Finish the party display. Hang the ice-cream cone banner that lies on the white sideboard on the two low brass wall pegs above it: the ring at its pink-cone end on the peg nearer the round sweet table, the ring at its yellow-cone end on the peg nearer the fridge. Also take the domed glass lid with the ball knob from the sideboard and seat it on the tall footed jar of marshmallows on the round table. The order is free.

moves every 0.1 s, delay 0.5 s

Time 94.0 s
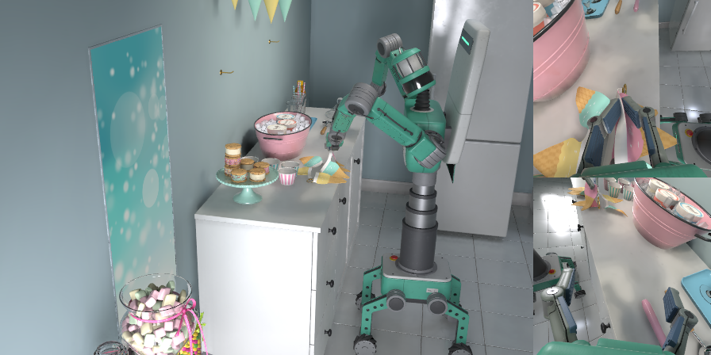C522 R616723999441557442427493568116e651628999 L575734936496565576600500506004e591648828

L511513486
L509512481
L506511479
L501509477
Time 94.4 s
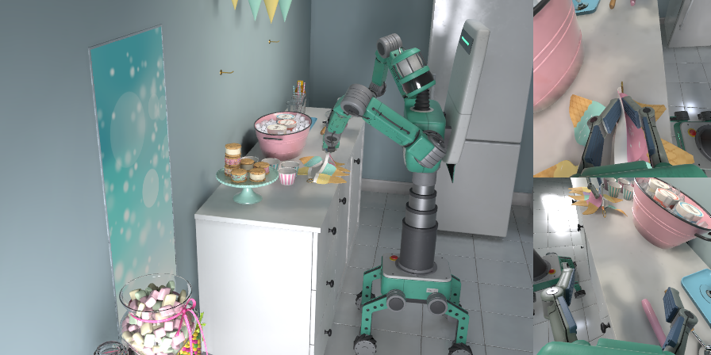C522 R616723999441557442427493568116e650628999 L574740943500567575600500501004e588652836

L498508477
L498506480
L499504486
L500501493
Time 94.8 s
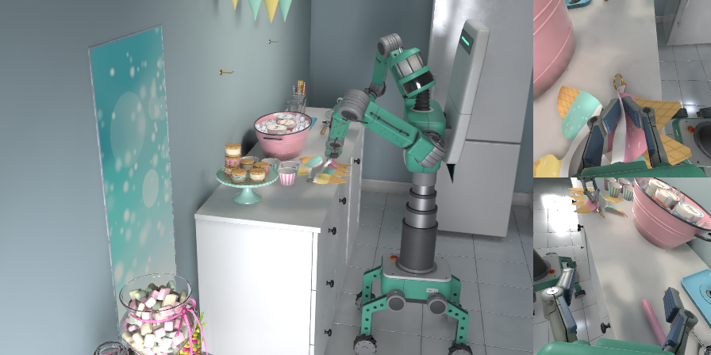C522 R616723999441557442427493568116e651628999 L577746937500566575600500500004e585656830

hold
hold
hold
L502499503
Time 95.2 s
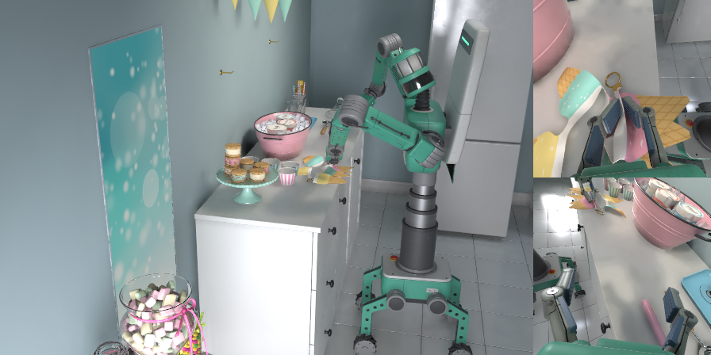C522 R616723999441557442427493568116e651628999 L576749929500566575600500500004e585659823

L504500509
L507500515
L508500519
L508500517
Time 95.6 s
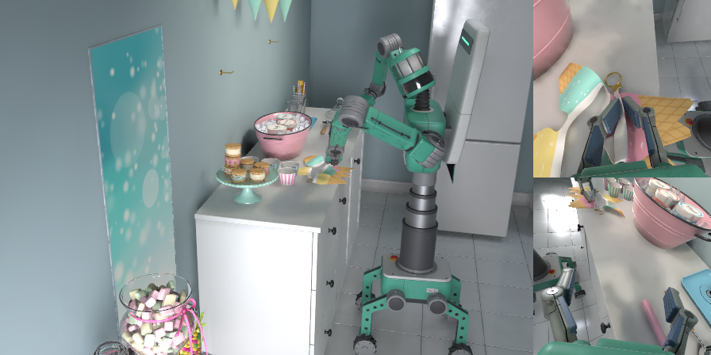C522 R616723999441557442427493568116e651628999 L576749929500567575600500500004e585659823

L506500512500500501524
L504499506
hold
hold
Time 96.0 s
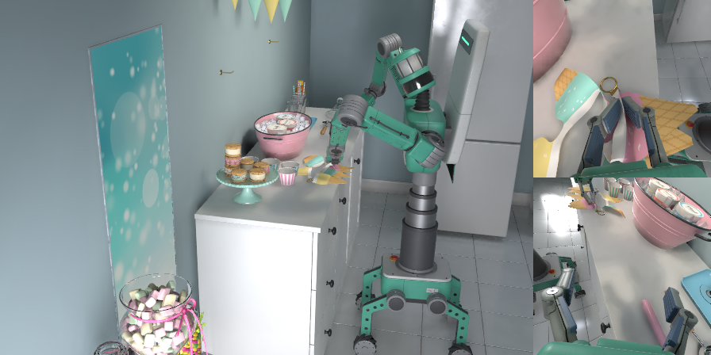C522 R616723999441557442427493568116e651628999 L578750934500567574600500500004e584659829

hold
hold
hold
hold
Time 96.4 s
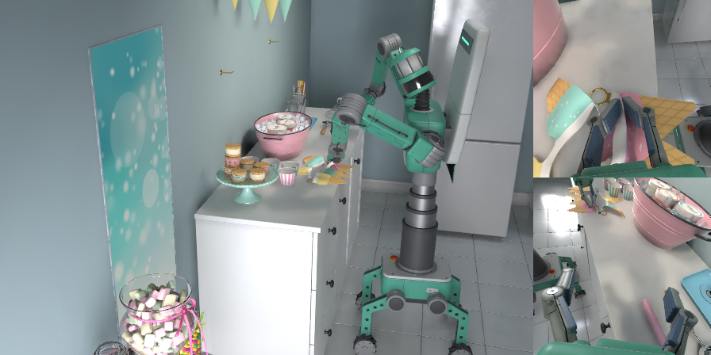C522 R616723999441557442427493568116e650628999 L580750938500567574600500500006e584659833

hold
hold
L501494499
L501490499
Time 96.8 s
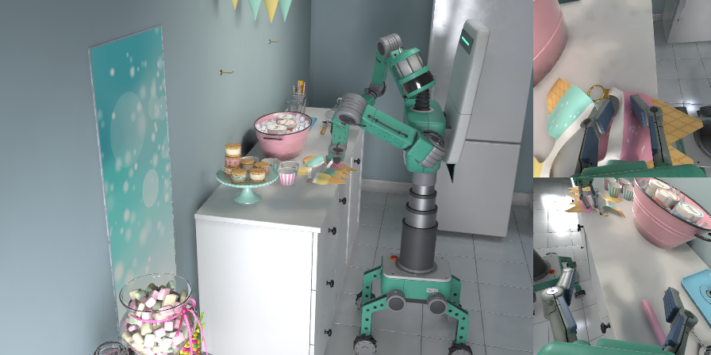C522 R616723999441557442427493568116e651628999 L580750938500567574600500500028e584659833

L501490499
hold
hold
hold
